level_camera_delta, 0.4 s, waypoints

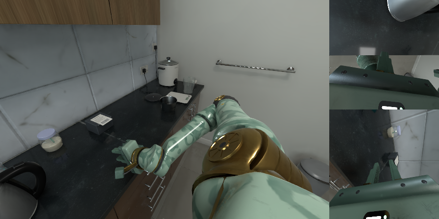R -182 429 363, -78 43 46, -37 -91 21, 28. L -412 408 -2, 2 92 38, 51 -34 79, 0. Base. Head -60 31. Camera 1438, 0 52 85, 100 0 0

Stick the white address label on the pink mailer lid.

R500500499 L501500500500500500504 B501440499 E501500
